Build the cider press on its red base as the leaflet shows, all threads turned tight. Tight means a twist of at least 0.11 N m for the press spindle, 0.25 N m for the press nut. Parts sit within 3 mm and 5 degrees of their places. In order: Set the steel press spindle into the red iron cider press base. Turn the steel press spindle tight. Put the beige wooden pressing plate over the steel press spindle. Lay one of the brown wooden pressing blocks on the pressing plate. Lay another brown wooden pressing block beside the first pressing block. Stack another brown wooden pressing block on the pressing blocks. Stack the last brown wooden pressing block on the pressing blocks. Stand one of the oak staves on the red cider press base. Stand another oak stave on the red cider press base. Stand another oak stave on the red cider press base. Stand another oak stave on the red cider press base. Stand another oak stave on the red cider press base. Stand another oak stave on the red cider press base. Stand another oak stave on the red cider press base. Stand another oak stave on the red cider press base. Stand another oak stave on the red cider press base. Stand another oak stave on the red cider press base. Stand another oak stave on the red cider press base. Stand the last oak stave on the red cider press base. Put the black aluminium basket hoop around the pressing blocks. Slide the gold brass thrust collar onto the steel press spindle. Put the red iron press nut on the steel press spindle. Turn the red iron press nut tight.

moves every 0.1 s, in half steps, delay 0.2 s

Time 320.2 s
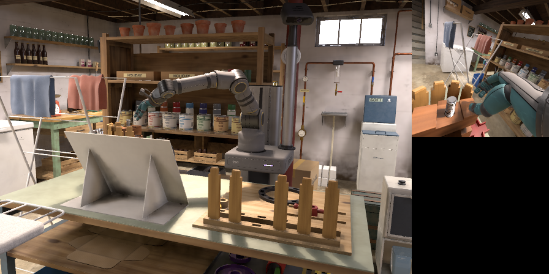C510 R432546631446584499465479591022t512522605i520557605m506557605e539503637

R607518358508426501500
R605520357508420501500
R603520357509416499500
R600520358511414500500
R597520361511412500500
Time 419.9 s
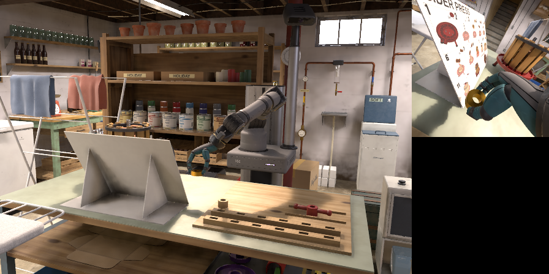C510 R489581562484592465410501543035t512514604i518562605m503562605e572519626

R390406615500504500500
R388406615
R388406615500504500500
R388406615
R388408617502504501500
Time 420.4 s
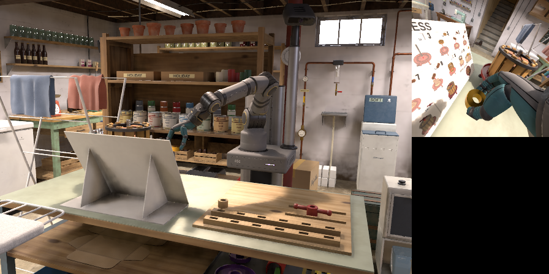C510 R468563584483592466411501545035t512514604i518562605m503562605e563505635

R388410617502504501500
R387414619500504500500
R384420620500504500500t503513498i499490498m501497499
R382428621
R378438624
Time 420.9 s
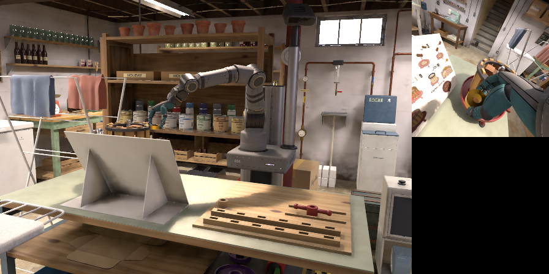C510 R444545608483593467412501547035t513514604i518563605m503562605e550498644

R382450619499502502500
R389462613
R403474599499502502500
R417484583
R436492564
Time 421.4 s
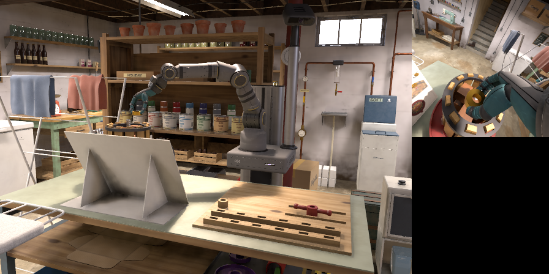C510 R422537630482593467412501548035t514514604i518563605m504562605e533500651

R454496545
R473498528
hold
R494498504
hold
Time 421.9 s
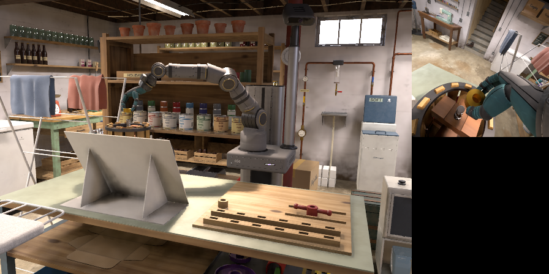C510 R415536637482593467413500548035t514514604i518563605m504562605e525503654

hold
hold
Rt500513498
hold
R503498499
hold
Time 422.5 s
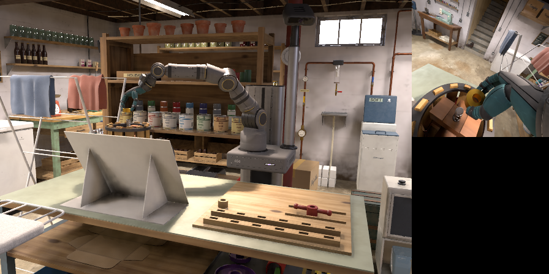C510 R415536637482593467413500549035t513514604i518563605m504562605e524503654

hold
hold
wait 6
R505510487
R510520474501500498500
R511530464
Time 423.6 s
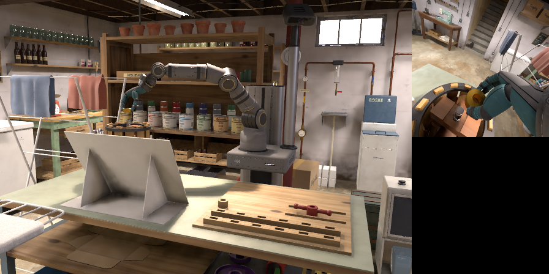C510 R415536637482593467413500549036t513514604i518563605m504562605e525503654

R511532464503500499500
R508532473
R505530485
R503524492
R501520498
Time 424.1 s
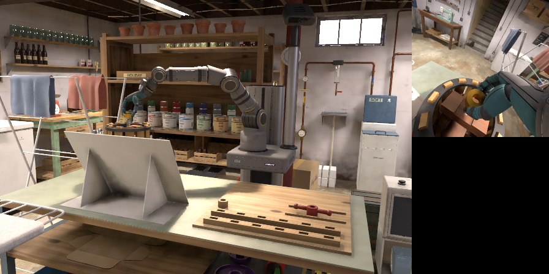C510 R417543631482593468413500549036t513514604i518563605m504562605e526504651

hold
R501506498
hold
hold
hold
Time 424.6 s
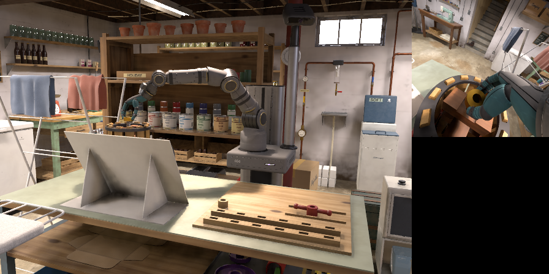C510 R417545631482593468413500549035t513514604i518563605m504562605e526505650

R502512501
R502524501
R500532500
R500532500
R502528501
R502522501
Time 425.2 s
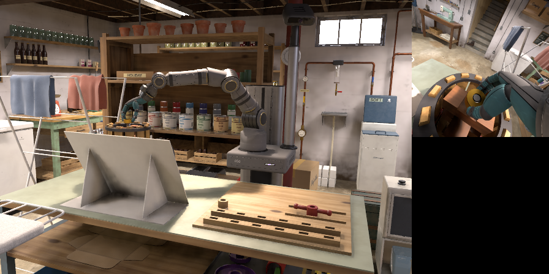C510 R417549631483593468413500549035t513514604i518563605m504562605e526505650

R502514501
R500508500
hold
hold
hold
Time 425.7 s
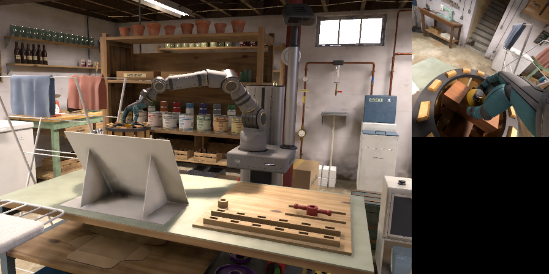C510 R417552631483593468413500549035t513514604i518563605m504562605e526505649

R502502501
R502504501t501510499i499492499m500498500
R500504500t500503500i500497500m500499500
R500504500t500499500i500501500m500501500
Rt500499500i500501500
Rt500498500i500502500m500503500
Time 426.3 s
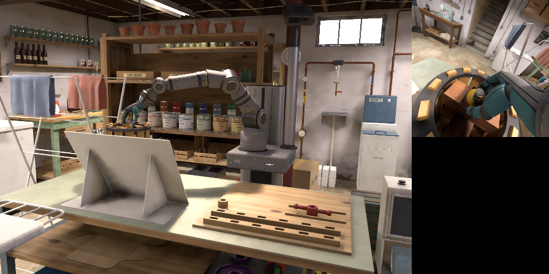C510 R417553631482593468413500549037t513513605i518564606m504562605e527505649

Rt500498500i500502500
Rt500495500i500506500m500508501
Rt500492500i500509500m500514501
R500502500m499516501
Rm499510500
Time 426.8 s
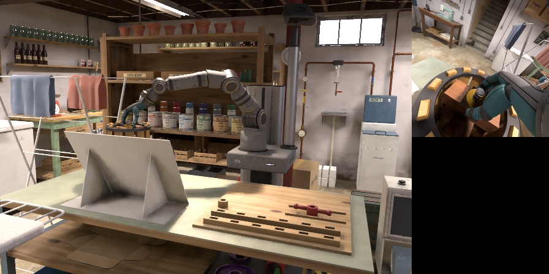C510 R417553631482593468413500549045t513509605i518569606m504565604e527505649

Rm500501500
Rm500497500
hold
R500498500
hold
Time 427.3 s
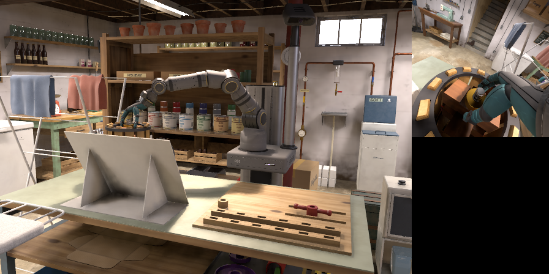C510 R417553631482593468413500549059t513504605i518574606m503575605e527505649

hold
R500476500
R501452498t500503500i500498500m500497500
R508432495t500502500i500499500m500499500
R519426488t500507500i500497500m500498500
R549430471t499503500i500497500m500497500
R579440452t500505500m500498500
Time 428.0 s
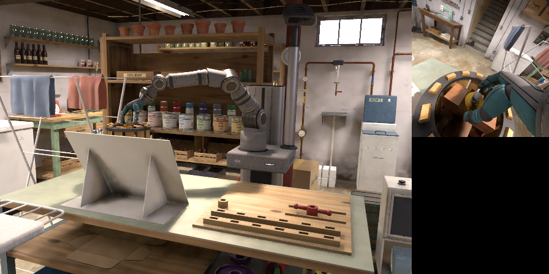C510 R418545630482593468413500549054t513506605i518573606m503573605e527504650

R612452432500494500500t500499500m500498500
R636466419503488499500t500499500e611452500
R649478411504480499500
R654490409508476501500
R657498408508472501500
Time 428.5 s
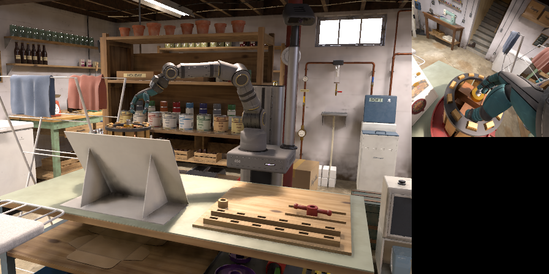C510 R438536618483593468410499544050t513508605i518571606m503571605e544495650

R657504408510468502500
R657508406511464500500
R657512406511462500500
R657514406513458500500
R657518406512456502500
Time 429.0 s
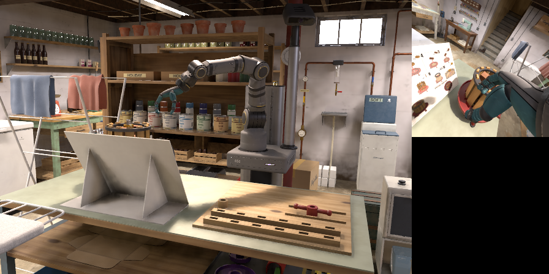C510 R465536602488595470404496527050t513508605i518571606m503571605e562489658

R657522406512454502500
R655526407514452503500
R655530407515452501500
R652534408515450501500
R652540408514450503500
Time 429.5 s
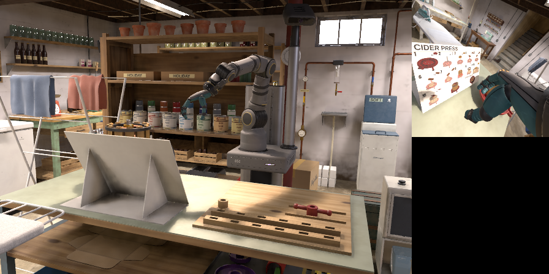C510 R496540585494597475400493498050t513508605i518571606m503571605e569488663

R650546410512448502500
R650554410514448503500
R647560411514448503500
R645568412514448503500
R641574415513450500500
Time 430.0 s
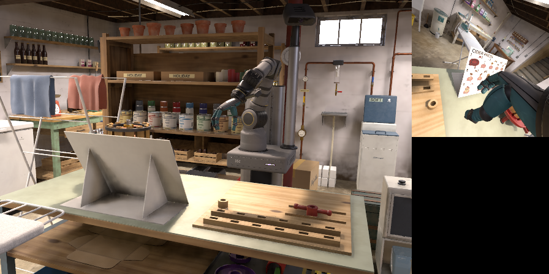C510 R528549565499599485408493461050t513508605i518571606m503571605e576491659

R639582416513452500500
R636588417513452500500
R633596421512456502500
R629602421510458502500
R625606424508462501500
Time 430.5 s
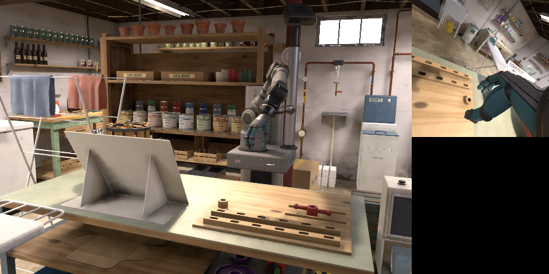C510 R553563551500600493424496435050t513508605i518571606m503571605e583500647

R623610425508464501500
R614608431506470500500
R605604438504478499500
R589592447503486499500
R573578456
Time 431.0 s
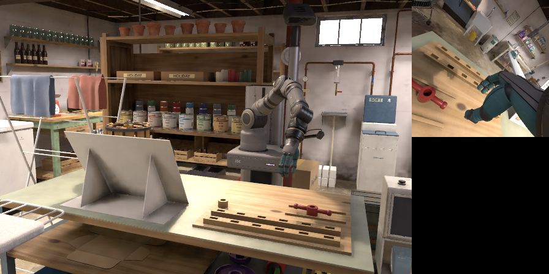C510 R579585536499600500443500418050t513508605i518571606m503571605e588516634

R555558467
R539542476
R523524485
hold
hold
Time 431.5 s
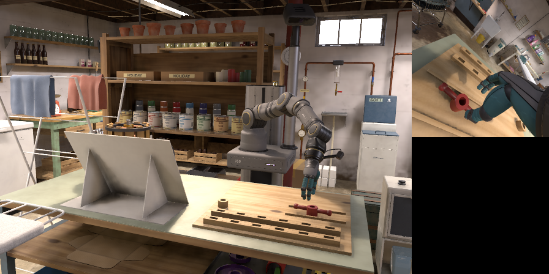C510 R590596529500600501445501416050t513508605i518571606m503571605e590531627

hold
hold
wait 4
R497498503
R495498502
hold
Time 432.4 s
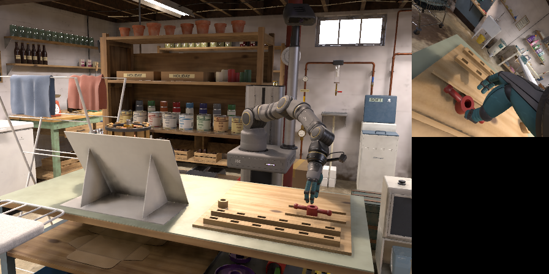C510 R591598529500600500445500416050t513508605i518571606m503571605e590532627

hold
hold
hold
R499514502500498500500
R501530504
R501544504
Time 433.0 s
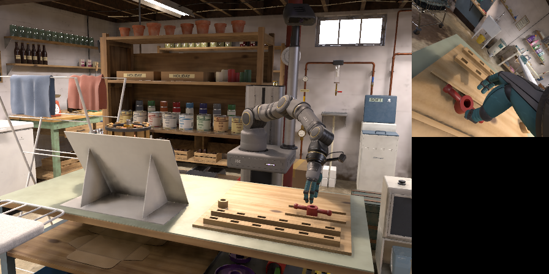C510 R590598529500600500445500416050t513508605i518571606m503571605e590531627

R501548504t500503500i500498500m500497500
R499542502t500505500i500496500m500495500
R499536502i500496500m500495500
R498524499t500504500i500495500m500495500
Rt500504500i500495500m500495500
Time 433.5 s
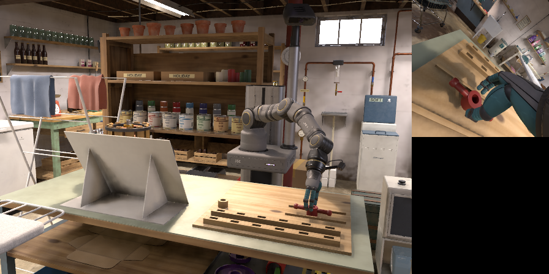C510 R591606529500600501446500416043t513512605i518567606m503567606e590535627

Rt500504500i500495500m500495500
Rt500504500i500494500m500494500
Rt500504500i500494500m500494500
Rt500499500i500494500m500494500
Ri500499500m500497500
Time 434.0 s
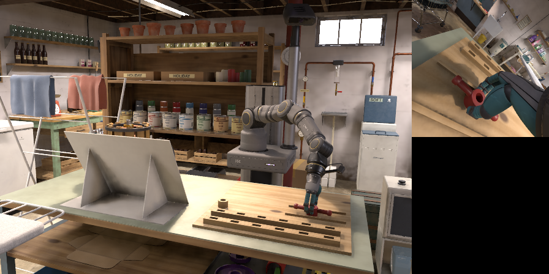C510 R591608529500600500446500416031t513516605i518560606m503559606e590536626

Rt500507499i500495499m500498499
Rt501516497i499492497m500498498
Rt501520496i499489497m500496498
hold
Ri500489497m500495498
R497494501i500488497
R497474501
R495452502
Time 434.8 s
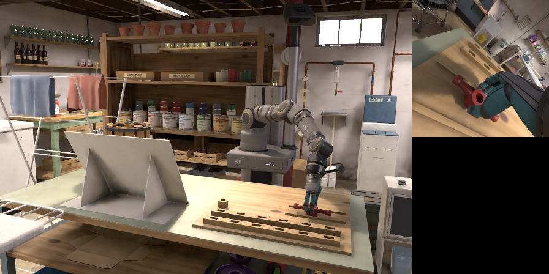C510 R591608529500600500446500416028t513517605i518558605m503557605e590536626

R483436513
R461434526
R427436548
R395438566500504500500
R370438583500508500500e481388559
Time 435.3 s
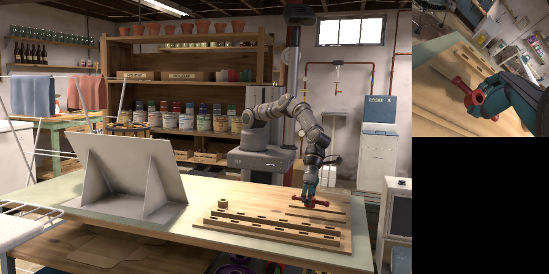C510 R586598532500600500446500416028t513517605i519558605m503557605e590526630

R358438593500510500500
R352438597500514500500
R349438599500516500500
R349440600502518501500
R349440600502520501500
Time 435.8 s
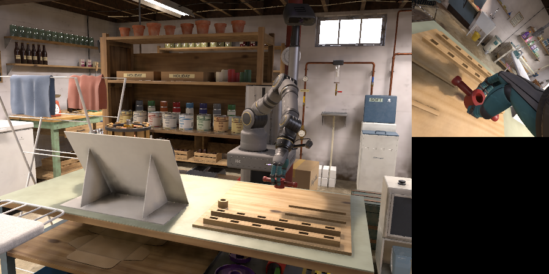C510 R560587549500600499441499420028t513517605i519558605m503557605e584505641

R349440600502522501500
R347438600502524501500
R348438598502524501500
R348438598500524500500
R348440598500526500500
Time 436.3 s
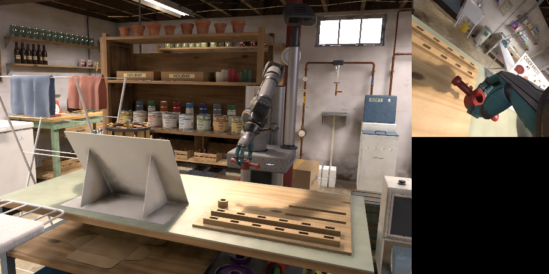C510 R531575567500600500430499429028t513517605i519558605m503557605e573493653

R349440599501526498500
R349440599502526501500
R349438599502526501500
R348438598502526501500
R348438596500526500500
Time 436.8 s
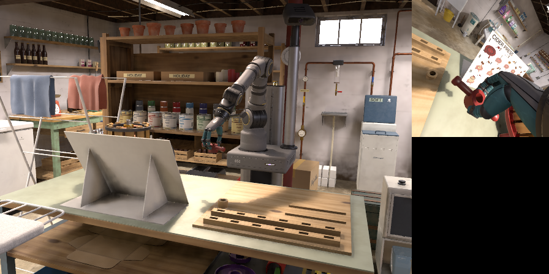C510 R502564586500600500419500441028t513517605i519558605m503557605e563487664

R349438599500526500500
R350438597500524500500
R349438599500524500500
R350440597502522501500
R350440597500520500500
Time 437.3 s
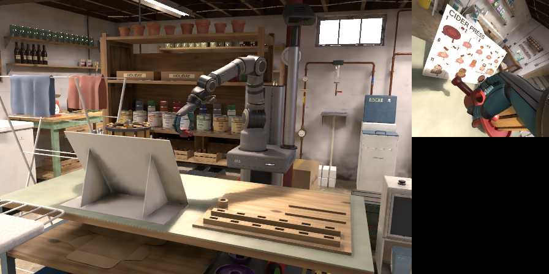C510 R471551607501600500410500457028t513517605i519558605m503557605e556487666

R350440597499520502500
R350438597499518502500
R350440597499516502500t503518496i498488497m501495499
R355442594501514503500
R365448590500510500500
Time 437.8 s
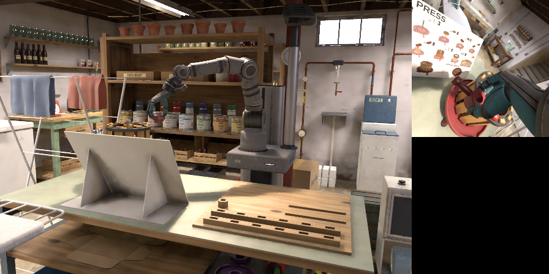C510 R445541623500600500405500468028t513517605i518558605m503557605e543492659

R385454577
R402462565499504502500
R427470548499502502500
R447478534t500517496
R469486521
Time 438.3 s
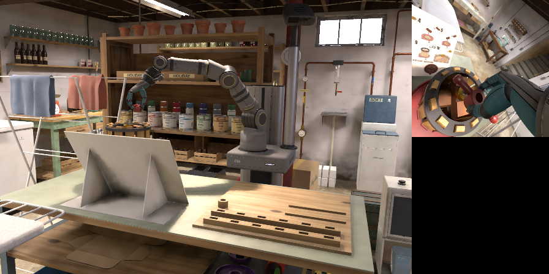C510 R423532638501600500404501472028t514517605i517559606m504557605e522502659

hold
hold
hold
hold
hold
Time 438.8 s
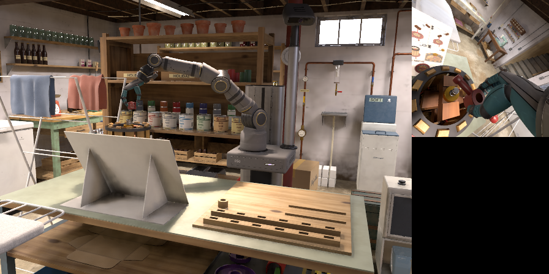C510 R419531640500600500404500473028t514517605i517559606m504557605e517506661

hold
Rt499517496i500488497
R503498499
hold
hold
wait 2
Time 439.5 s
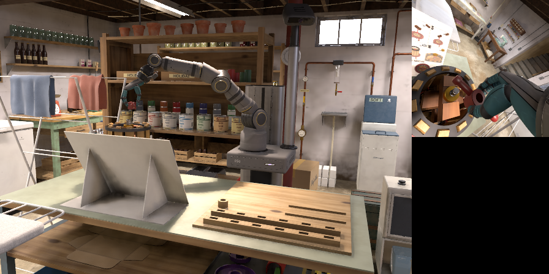C510 R419531640500600500404500473028t512517605i518559606m504557606e518505661

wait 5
R498510482
R494522468
R492536452501498503500
R489542447
R491540454
R494538468
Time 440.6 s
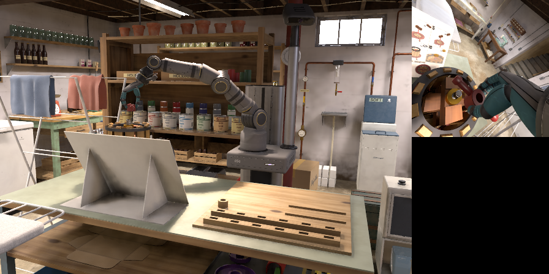C510 R418535636500600500404500472028t512517605i518559606m504557606e517507659

R498530482
R499524491t502517496
R501514496
hold
hold
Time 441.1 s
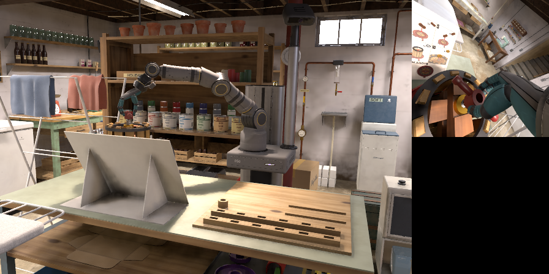C510 R417542630499600500404499472028t513517605i518559606m504557606e517509656

hold
hold
R503498499500518500500
R503498499500534500500
R503496499502550501500
R503494499500556500500
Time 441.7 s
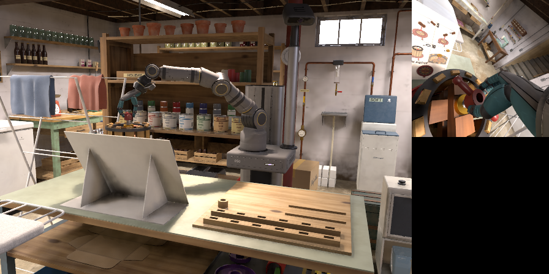C510 R417542631499600500402499478028t512518605i518559606m504558606e518509655

R503490499500558500500
R503490499500556500500
R503490499502542501500
Rt503516496m500492497
hold
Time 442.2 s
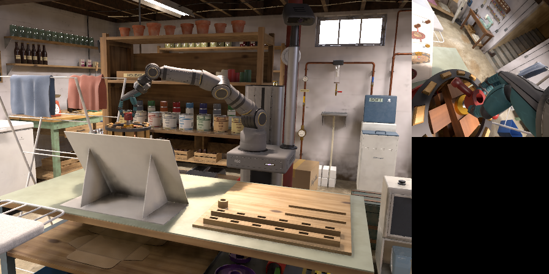C510 R417542630500600501401500511028t512518604i518559606m504559606e516514651

hold
hold
hold
R504494501t502512498i499491498m500494498
R504496501t501504499i500497499m500498499
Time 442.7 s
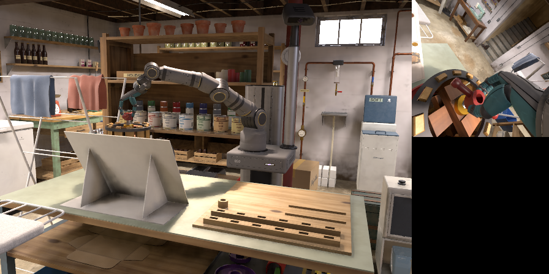C510 R416542630499600502402499518028t513518604i518559606m503558606e516515651

Rt500499500i500501500m500501500
R502496501499502502500t500499500i500501500m500501500
R504496499502502513500t499498500i500501500m500502500e535484474
R507494498505500527500t500497500i500502500m500502500
R511490498508500543500t500494500i500506500m500506500
R515486499509500552500t500490500i500511499m500511499
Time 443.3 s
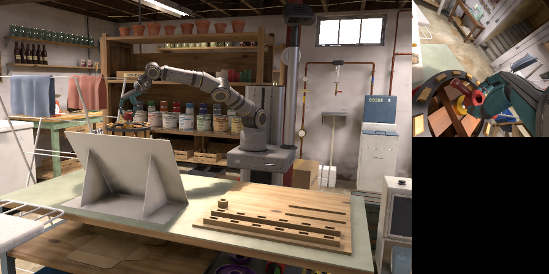C510 R417541630494600502402494518033t513516605i518562606m503561606e519513648

R515488499509500552500t500486500i500514499m500514499
R513488498508500548500t500483500i500516499m500516499
R509492499507500534500t500489500
hold
hold
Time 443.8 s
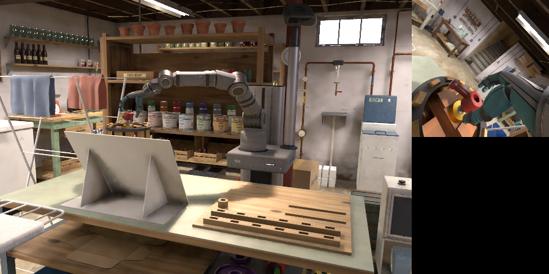C510 R418539630462592507409461517072t513496605i518582605m503581605e537508639

R500498500
hold
hold
R497500490
R492500480
R484502469
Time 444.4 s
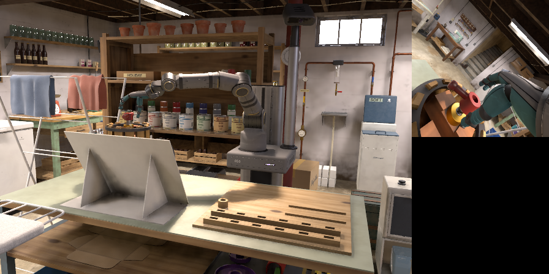C510 R418538630460591508410459517074t513496605i518582605m503582605e538508638

R474500461
R457500461
R441500464
R427502480
R416502502
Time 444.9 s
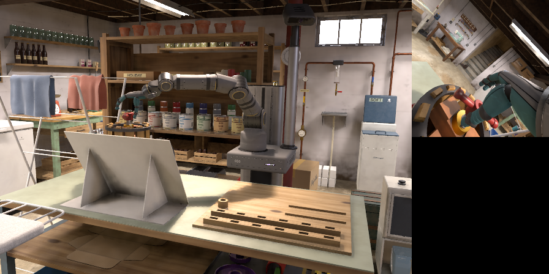C510 R413538623460591508410459517074t513496605i518583605m503582605e531514637

R421502531
R432504554
R454502575t500502500
R480500584
R512498585t499503500
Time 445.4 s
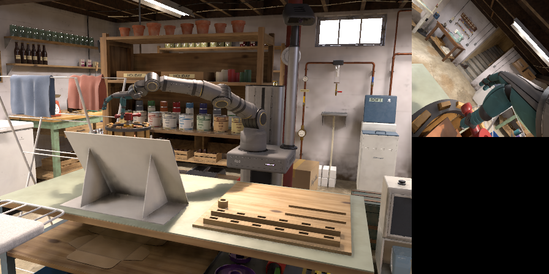C510 R399539628460591508410460517075t514495604i518583605m503582605e515522646

R540498576
R565500555t498501500
R581502534
R588504504t497499500
R585504476t498498500e584472469
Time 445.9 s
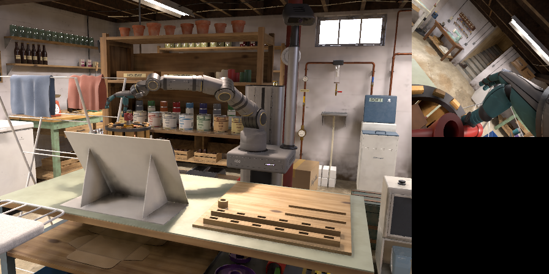C510 R404539641460591508410459517071t514499605i518583605m503582605e526510644

R568504448t498497500e565496462
R547502428t500496499
R515502416
R489500413
R460502424t502497500
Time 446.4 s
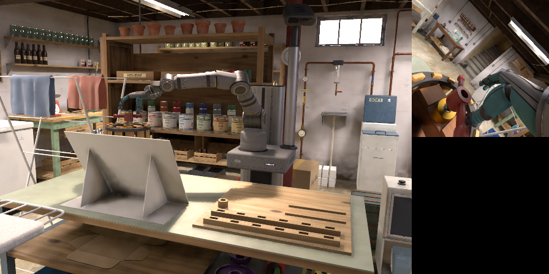C510 R417539635460591508410459517073t510497605i518583605m503582605e538508638

R437502439t503498500
R421504467
R415504495t503501500
R420504528t503503501
R432502554
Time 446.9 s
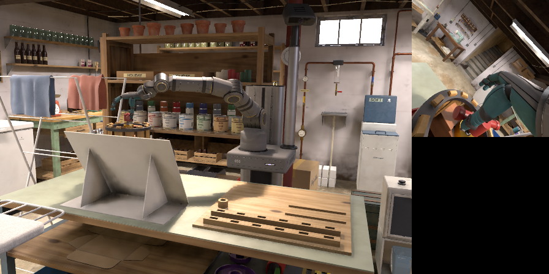C510 R408539622460591509410459517077t512493604i518583605m503582605e523519639

R454500575t501504501
R479500586t500504501
R512498585t499504501
R540500576
R565500555t497502500
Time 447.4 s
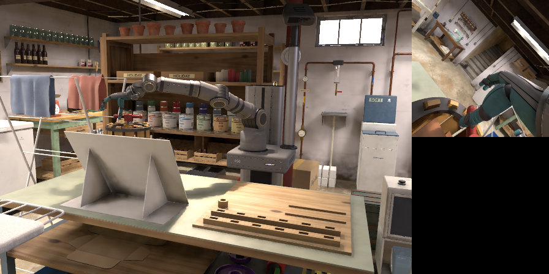C510 R398540633460591508410459517075t516495605i518583605m503582605e517519645

R581502534t496501500
R587504502t496499499
R585504476
R568504448t498496499
R547502428t499495499
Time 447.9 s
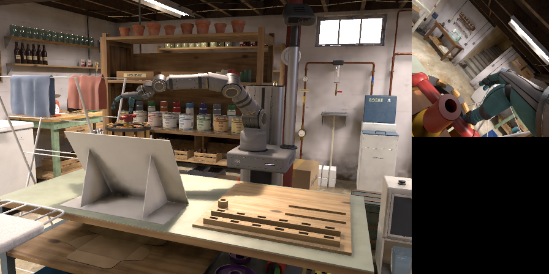C510 R412540641460591507410459517070t512500605i518583605m503582605e533507642

R515500416
R489500413t501496499
R460502424t502497499
R436504441t503498500
R421504467
